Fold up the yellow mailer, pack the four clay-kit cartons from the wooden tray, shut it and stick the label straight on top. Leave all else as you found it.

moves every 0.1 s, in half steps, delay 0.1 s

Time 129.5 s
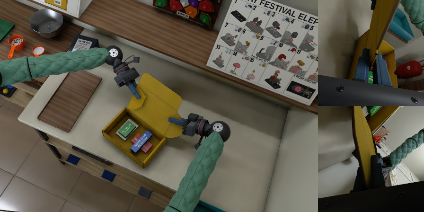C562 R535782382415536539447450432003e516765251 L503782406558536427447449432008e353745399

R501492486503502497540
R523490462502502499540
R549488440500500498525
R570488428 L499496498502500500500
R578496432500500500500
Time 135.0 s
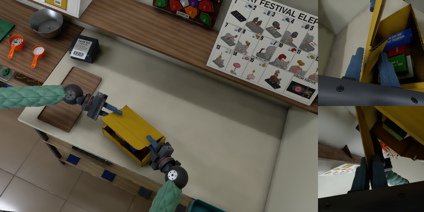C562 R511787362449528581460577449007e484790205 L479788387591527470460577450026e304765380

L448476554494494517500e469444546
L483458537488490534500
L503444530486488544500
R501500496 L508446518486486550500e542436565
L513448507489484555500e561460547
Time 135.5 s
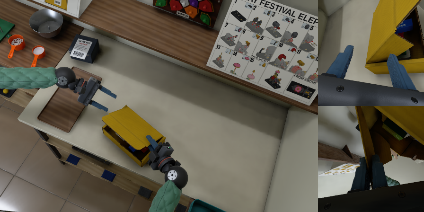C562 R511787362449527581460576449007e484790205 L473778398583550473446558439060e302747396

L518450494492482562500e585458549
L525446483494482568500
L531452466499482567500
L538456451507482559500
L544468436518482545500
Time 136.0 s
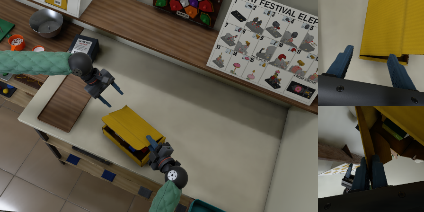C562 R511787362449527581460577449007e484790205 L480767393549586482435522427060e328734408

L551478422530482532500
L558484411539484519500
L563490406542484512500
L566492404545484509500
L564492404545486509500
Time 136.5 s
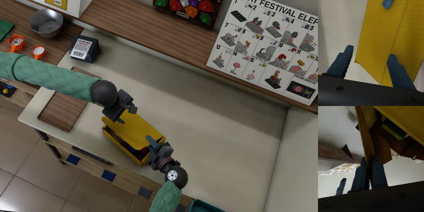C562 R511787362449527581460577449007e483790205 L495764371532593519442535426060e362731406

L546498416537488507500
L517516438522494503500
L487528468
L475530482
L479528485
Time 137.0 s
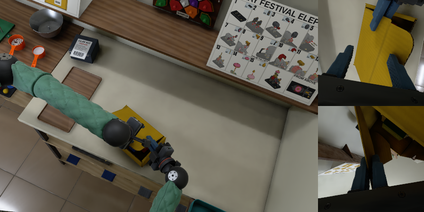C562 R511788362449527581461577449007e483790205 L500768358529589536445546430059e376732400

L485532484
L491536488
L496540493
L498544500
L503540507e497510493
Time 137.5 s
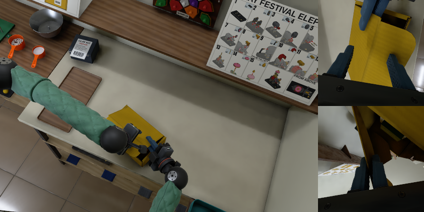C562 R511788362449528581461577449007e483790205 L499777356528589536445546430059e374737398

L505536512e501506496
L508530516
L510524517
L512516517
L510512517
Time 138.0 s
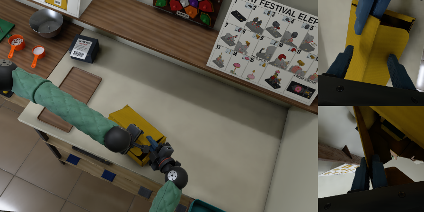C562 R512788362449528582461577449007e483790205 L501783359528589536445545430060e374737398

L507508514
hold
L501500504
hold
hold
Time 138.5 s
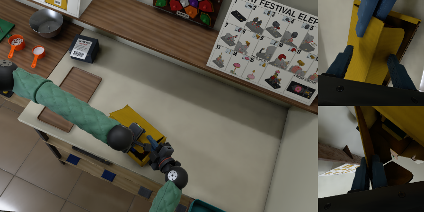C562 R512787362449528582460577450007e483790205 L502784361528589536444545430061e374738398

hold
R493500496505500497500 L499506504500504498500
R491504494508500494500 L497516503500508498500
R488512491515498487500 L496526501
R488516489518498484500 L492530498
R489520487521498482500 L495534497
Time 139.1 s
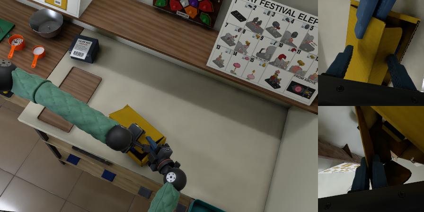C562 R511789361451525583464581454007e481791204 L502787360529589535442545432061e373738398

R489520487521498482500 L495532497
R490520489520498484500 L496530499
R492516492515500487500 L498524501
R493510494508500492500 L498512501
hold
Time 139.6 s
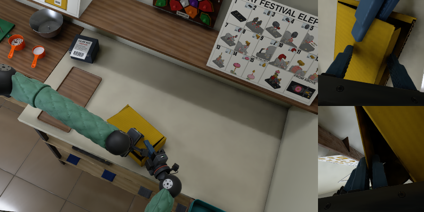C562 R509794359454517587478593471007e471794202 L501796359529589535442545432061e372742396

L500498502
hold
L496498499500500500505
L480492481500502500500
L464490463500504500509
L467494466e489502502
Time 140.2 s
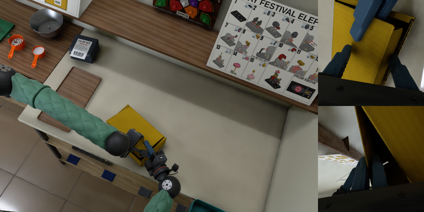C562 R509794359454517587478593471007e471794202 L499795357529589534441545433070e370743396

R497500497500498500513 L480502481
R499500498
R503498495 L497502497500500500500
R516496485 L498500500
R529496472
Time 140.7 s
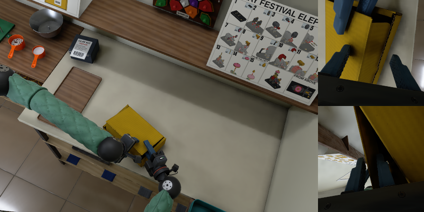C562 R509794359454517587478593471020e471794202 L495795353530589535441546434070e369743396

R545496457
R555494449501498496500
R558478456505482479500 L496504499
R552464473508464459508 L495510497
R546460486510454449500 L493520496
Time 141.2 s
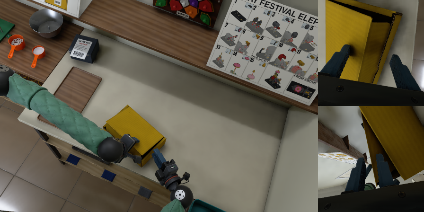C562 R523792348449519584490595472020e484788198 L495796353530589535441546434070e369743396

R537464492510452447500 L491526496
R521474499512452447500 L493530496
R510478502513452445500 L493530496
R501486506511452445500 L495528497
R496490509510454447500 L495522497
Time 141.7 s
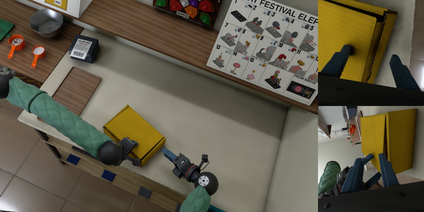C562 R530786347432538563539591487028e503779204 L495803352530589534441546434070e368746394

R495492511510452447500 L497518497
R496494509509456453500 L496510499
R497494505505472468500 L498504500
hold
R496496499500498498500 L498500500
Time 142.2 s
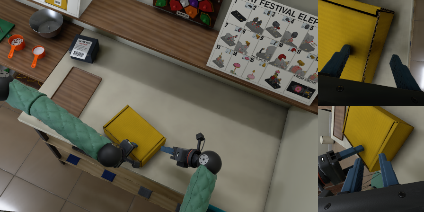C562 R529785350434562542573567516028e516770212 L494807352530589535441546434070e367748393

hold
hold
R498498500
hold
R496496499
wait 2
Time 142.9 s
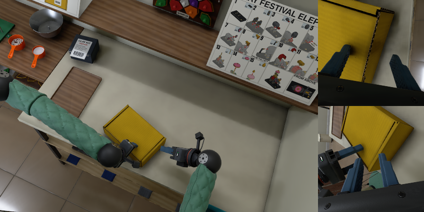C562 R529785350433562542573567516028e516770212 L494807352530589535441546434070e367748393

hold
R495496505505482479500 L498484500
R494494509510462457500 L493464503
R495492511513452445500 L478428522
R495494511511452445500 L457406541500496500485e471456543
R493492511510454447500 L443408560500490500500e452456546
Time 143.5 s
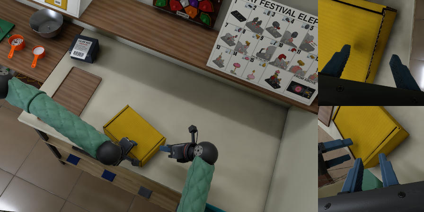C562 R529785352444577531581543540028e524763216 L492798355530589534441546433070e363743398

R493490511512454447500 L433430575500486500500e439462541
R494492509512454447500 L423460591502482499500e422472535
R495492511512456449500 L416476605502478499500e410474532
R497496505506472466500 L412490613502474499500e405478527
L411490615502474499500
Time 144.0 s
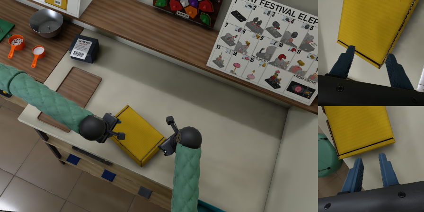C562 R528783355473593523568502573028e531756218 L473785377525588539452547426055e342735407

R498498500500498498500 L412494613504474499500
L411494615504474499500
L414494611502474499500e417474511
R496496499 L414494613504476499500e420470510
L414494613507480497500e420468508
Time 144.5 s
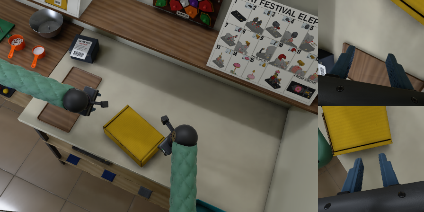C562 R528783355475594523567500575028e531756218 L451784406517587547471549418055e317728411

L413498617511484496500e419470504
L416498620514490495500e422470500
L421498617517494496500e427470497
L423498619520498494500e430470494
L423500619522500495500e434472493
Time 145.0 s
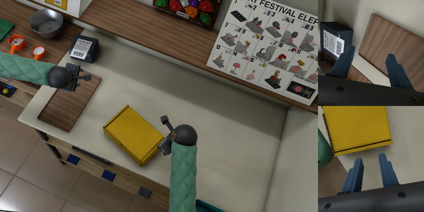C562 R528783355475594523567500575028e531756218 L432784433514582556481558421055e299721411

L423500618522500495500e440476492
L429500609519500496500e451482490
L454498571513500497500e473490494
L484496525
L499498498
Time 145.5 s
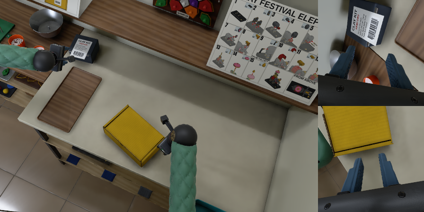C562 R527783355475594523567500574028e531756218 L414784461517571569483571431055e283714408

hold
hold
hold
R501496496
L501496496
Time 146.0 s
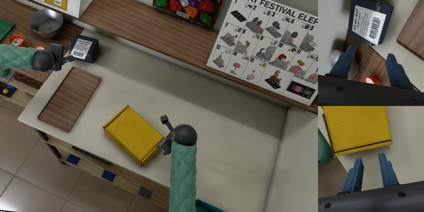C562 R528783355475594523567500575028e531756218 L414784461517571569484571431055e283714408

R501498496
hold
hold
hold
L514520503515500497473
L526544510529500492500
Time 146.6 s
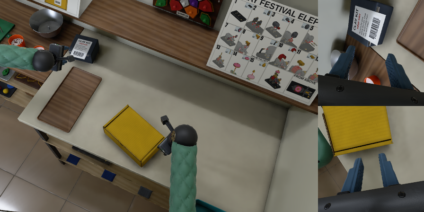C562 R528783355475594523567500575028e531756218 L415785462517568571484573434055e284715408

L537560511535502492500
L535550516535500492500
L529542527524500493500
L518534539e541524501
L511522542
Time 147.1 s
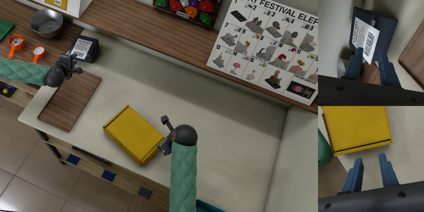C562 R528783355475594523567500575028e531756218 L422799468520550584488587452028e293727406

L509516531
L506510520
L502502511500500500472
L501490502
L500478500
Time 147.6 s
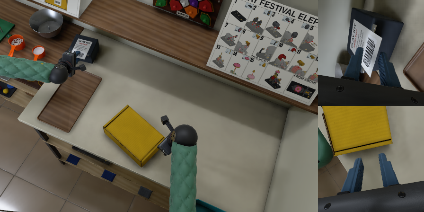C562 R528783355475594523567500575028e531756218 L424801473520550584488587452010e296728406

hold
L497496495
hold
L497496493
L497486493
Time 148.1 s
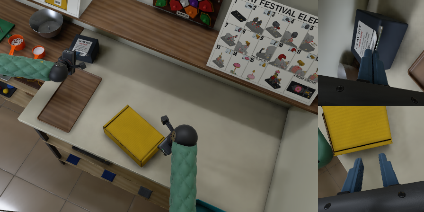C562 R528783355475594523567500575028e531756218 L424799474521549585488587452000e295727406

L498470491
L507442481498502500500
L516426469498504501500
L531432448497508503500e513480513
L541450430497510503500e524490512
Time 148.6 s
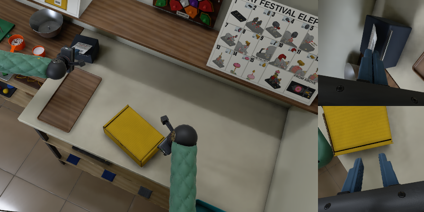C562 R528783355475594523567500575028e531756218 L427786468522551583486586451000e293723408

L554468410495512503500e535504508
L559482399493514504500e542514506
L562486393495516505500e548516505
L560488395495514505500
L563488391495514503500
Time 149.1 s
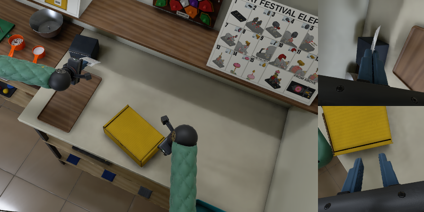C562 R528783355475594523567500575028e531756218 L442781443530556577477583449000e302724410

L560490395495514503500
L564492394496516501500e564522501
L565494396498514500500e570524498
L569496399502514499500e574530493
L568500401503514497500e577536487
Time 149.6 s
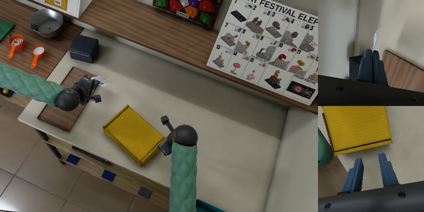C562 R528783355475594523567500575028e531756218 L457780419538558572470582450000e313729409

L571502400503514495500e580538484
L570502403505512495500e580538482
L572502402506512493500e584538477
L572502402506512493500e582538474
L570502402506512493500e583536472
